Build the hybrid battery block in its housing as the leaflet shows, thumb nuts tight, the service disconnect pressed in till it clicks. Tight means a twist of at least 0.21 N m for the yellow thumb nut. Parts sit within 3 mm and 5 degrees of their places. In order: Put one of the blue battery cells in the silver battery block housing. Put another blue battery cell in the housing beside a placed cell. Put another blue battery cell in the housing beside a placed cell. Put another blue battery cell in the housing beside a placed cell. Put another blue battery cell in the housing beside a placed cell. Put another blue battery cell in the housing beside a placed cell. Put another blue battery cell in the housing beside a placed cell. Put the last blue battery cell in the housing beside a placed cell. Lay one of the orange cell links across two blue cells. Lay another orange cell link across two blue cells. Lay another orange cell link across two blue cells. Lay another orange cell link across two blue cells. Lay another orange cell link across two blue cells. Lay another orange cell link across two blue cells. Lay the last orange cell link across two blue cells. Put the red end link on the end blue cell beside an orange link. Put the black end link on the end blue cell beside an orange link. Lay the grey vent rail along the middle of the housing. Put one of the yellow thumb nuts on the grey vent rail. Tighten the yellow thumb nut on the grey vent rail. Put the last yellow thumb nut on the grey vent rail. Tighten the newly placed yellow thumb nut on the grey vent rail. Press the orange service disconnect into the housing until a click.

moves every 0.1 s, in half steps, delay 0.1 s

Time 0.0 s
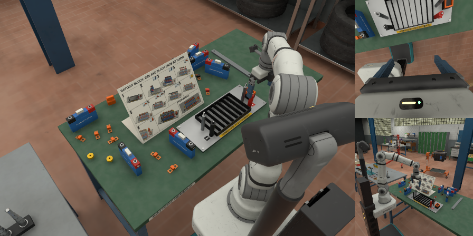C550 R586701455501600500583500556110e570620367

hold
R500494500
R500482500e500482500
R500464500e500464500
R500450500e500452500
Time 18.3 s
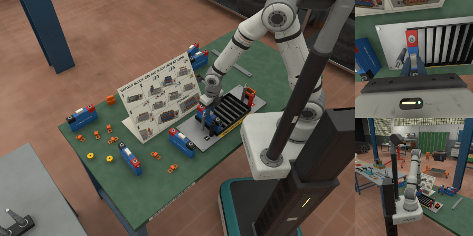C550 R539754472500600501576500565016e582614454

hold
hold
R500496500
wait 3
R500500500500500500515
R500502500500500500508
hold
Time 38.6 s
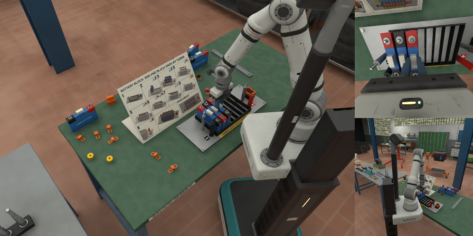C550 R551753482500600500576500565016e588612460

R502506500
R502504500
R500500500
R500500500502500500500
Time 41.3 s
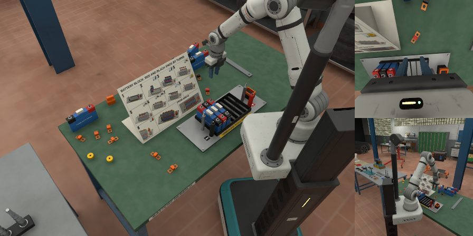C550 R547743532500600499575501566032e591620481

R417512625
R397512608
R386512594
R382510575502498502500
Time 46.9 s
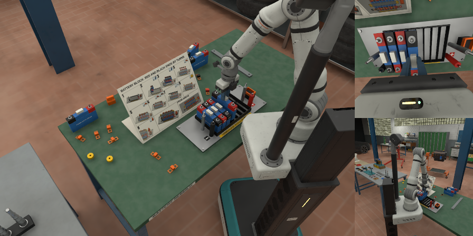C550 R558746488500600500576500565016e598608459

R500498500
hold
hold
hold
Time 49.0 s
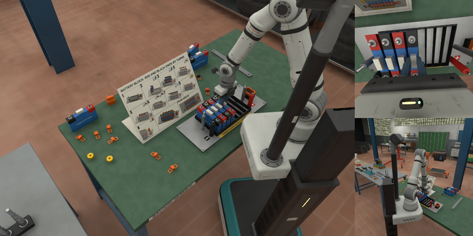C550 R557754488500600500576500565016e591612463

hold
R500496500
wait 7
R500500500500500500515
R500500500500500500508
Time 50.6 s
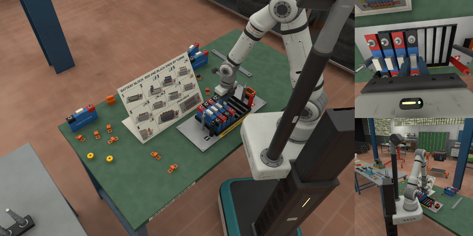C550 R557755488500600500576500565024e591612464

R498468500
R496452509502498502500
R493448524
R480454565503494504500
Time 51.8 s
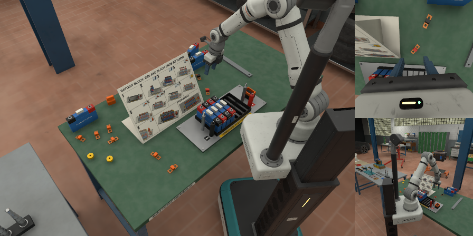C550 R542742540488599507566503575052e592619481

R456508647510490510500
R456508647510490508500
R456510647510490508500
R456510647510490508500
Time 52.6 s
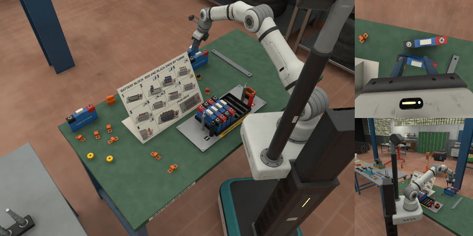C550 R526745598475596514554502584052e585653512

R480504561507496503500
R486502533505498503500
R491500518
R496500509
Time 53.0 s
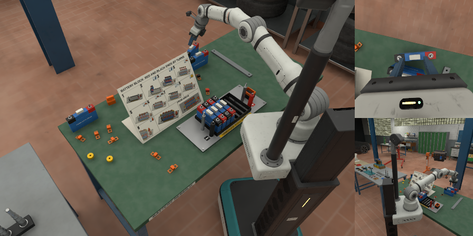C550 R523746609473595517552500585052e583670519

hold
R500500500
hold
hold
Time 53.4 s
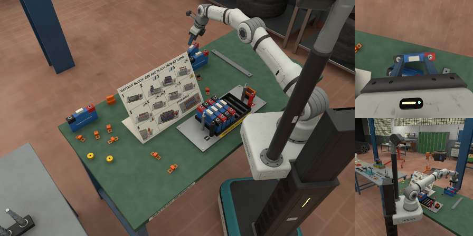C550 R523746610473595517553500585052e583672520

R500514498
R500530498
R502544498
R502542500
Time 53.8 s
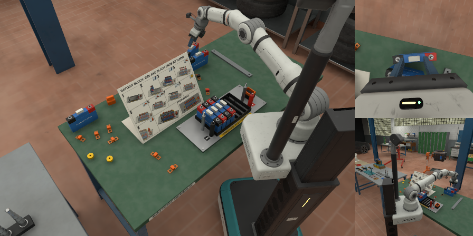C550 R523750609473595517553500585052e583673520

R502534500
R500520500
R500508500
hold
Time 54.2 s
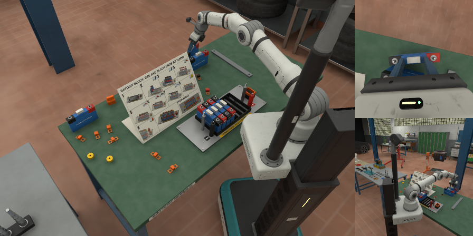C550 R523756609473595517553500585052e582676521

hold
R500498500500498500474
hold
R500500500
hold
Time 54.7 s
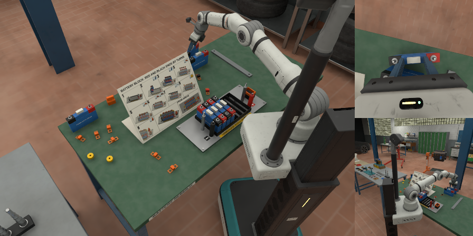C550 R523756609472595517552500586051e582676521

hold
hold
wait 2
R500486500
R500466500
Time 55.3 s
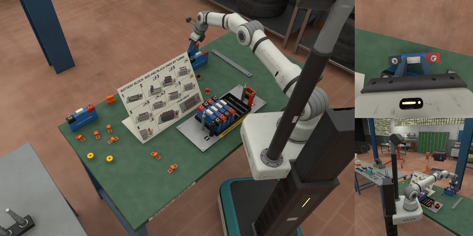C550 R523756609472595517552500586036e582676521

R500430498
R501394496
R503364493502498502500
R505352487500496502500
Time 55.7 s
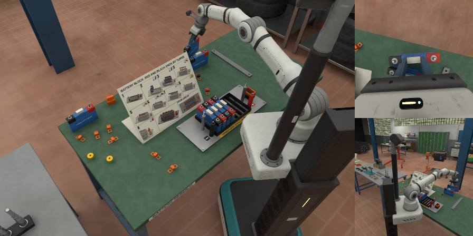C550 R523739609473595516551500586036e584668519

R509354476500492500500
R515370460500488498500
R521412441502482498500
R529456421502476498500
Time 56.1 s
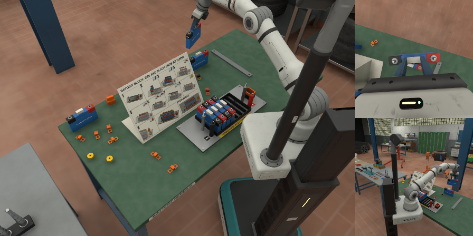C550 R525716603473595514546500589036e586657514

R540492396499470496500
R547504376499462494500
R552512363497458495500
R555514358497456496500
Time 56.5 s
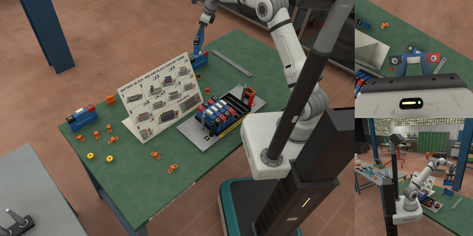C550 R533715582473596509525498597036e592635502

R555516358497456496500
R555516358497456496500
R553514359498456498500
R553516359498456500500
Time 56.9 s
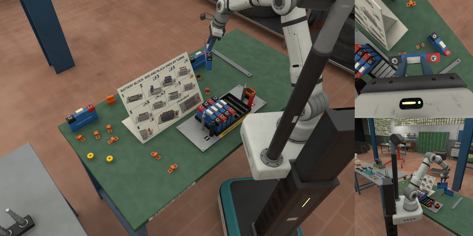C550 R543720554474596499494500600036e600619486

R554518361498456500500
R554520361496456501500
R552524361496456503500
R552528363497456505500
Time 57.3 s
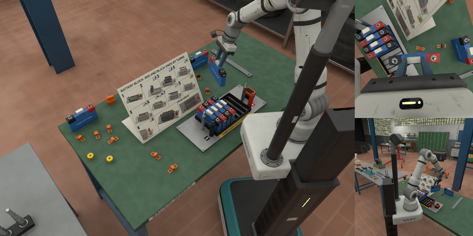C550 R554724526474596490464500593036e607610473

R551536367497458505500
R547544378497462505500
R538554405496470503500
R526558436496480503500
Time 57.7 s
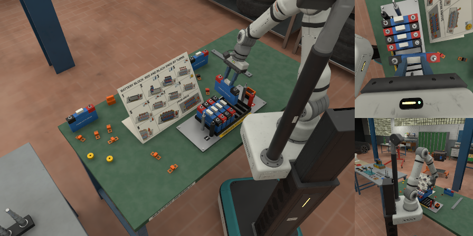C550 R563733500474595482440499580036e611606463

R507552466498490500500
R496542482
R492526491
R497514495
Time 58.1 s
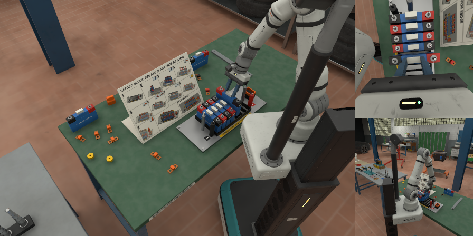C550 R564744493475595479435500576036e607608467

R500504500
hold
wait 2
R500496500
R498500498
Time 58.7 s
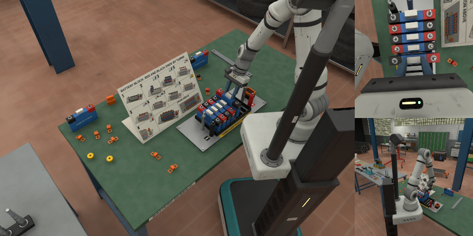C550 R564746493475595479435500576036e605609469

R495504497500498498500
R495508497
R498508500
R502508502
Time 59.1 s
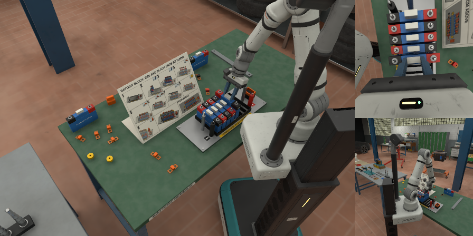C550 R563748493477595479434501575036e604610470

R502506500
R502508498
R500508500
R502508500500500500500
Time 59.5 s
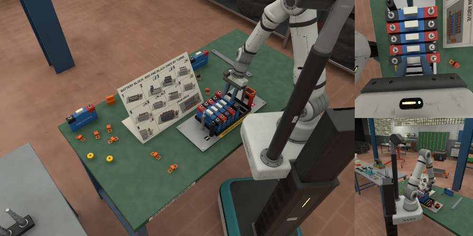C550 R563750493476595479434500575036e602611472

R502506500
R502508500
R502508500
R502508500
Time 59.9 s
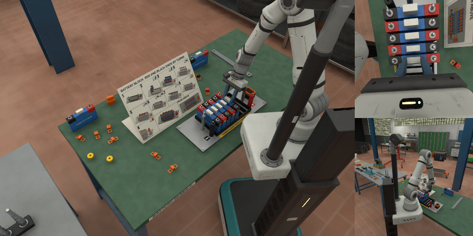C550 R563753493476595479434500575036e601612474

R502504500
hold
hold
R500496500500500500500
hold
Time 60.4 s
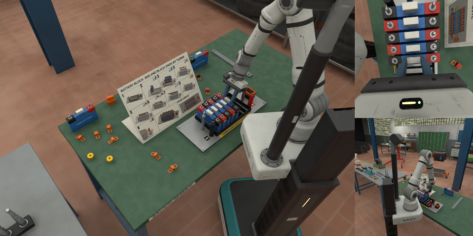C550 R563754493476595479434500575036e600613475

hold
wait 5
R500500500500500500514
R500500500500500500508
hold
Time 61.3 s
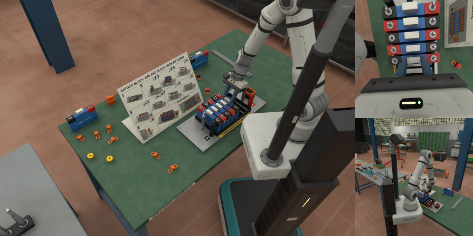C550 R563754493476595479434500575036e600613475

hold
hold
hold
R500488498
R500472500
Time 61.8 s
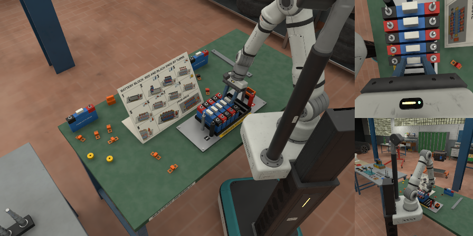C550 R563754493476595479434500575044e600613475

R499452506
R494444520502500498500
R481454557503500495500
R468470596505500493488
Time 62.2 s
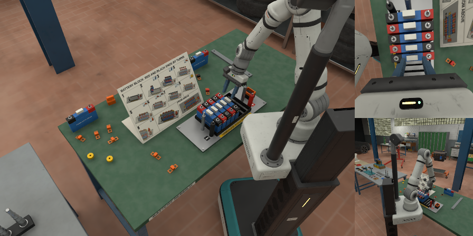C550 R563744495477595480434500575044e605609469

R460488626506502491500
R456496637508502490500
R455502640509502492500
R455506640509500492500
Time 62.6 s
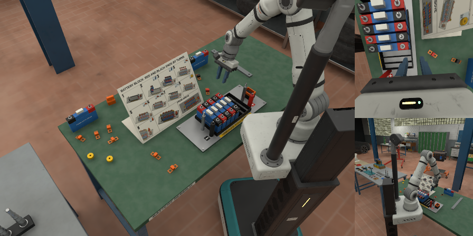C550 R554741524484598485435501576032e599616480

R455510642508500490500
R455512642510502490500
R455512642511502492500
R456512639511502492500
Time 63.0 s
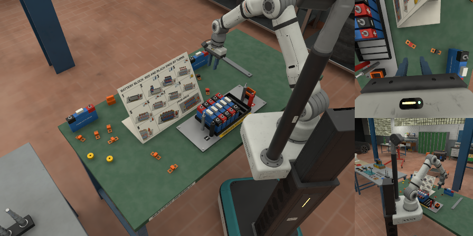C550 R546743549490599490436501576032e593626492

R456512639511500492500
R456514635509500492500
R460512624509500492500
R464512607509502492500
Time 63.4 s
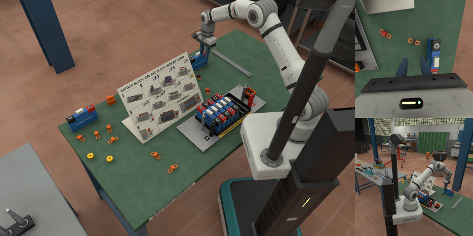C550 R538745576496600496436501577032e585644506

R473508579
R482506553504500497500
R490502533
R493502518502500500500
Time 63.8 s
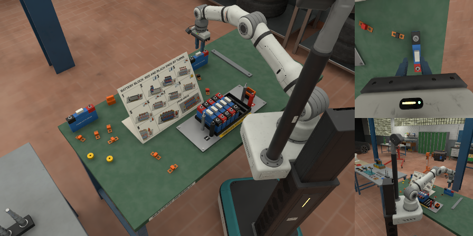C550 R533747591500600499437501577032e581663515

R495500507
hold
hold
R500500500
hold
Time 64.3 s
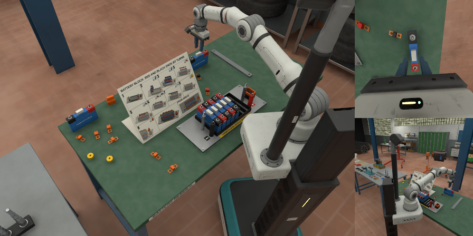C550 R533747593500600500437500577032e580666516

R500508500
R500520500
R502534500502502500500
R502544500
R500540500
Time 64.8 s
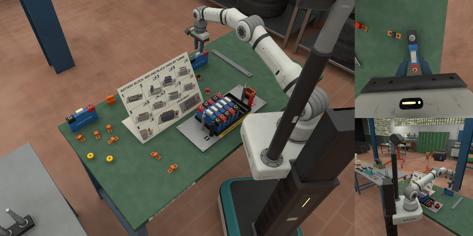C550 R533752593500600500437500578032e580668516

R500528500
R500512500
hold
R500500500
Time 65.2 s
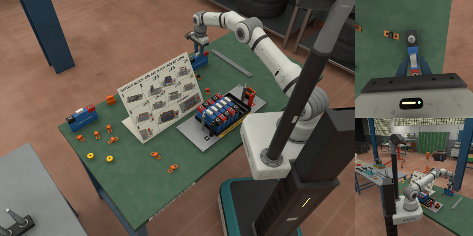C550 R533757593500600500437500578032e579670517

R500500500500500500476
hold
hold
hold
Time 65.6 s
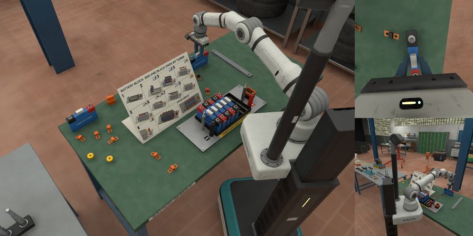C550 R533757593500600500437500578025e579670517

hold
R500500500
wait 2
R500486500
R502472498
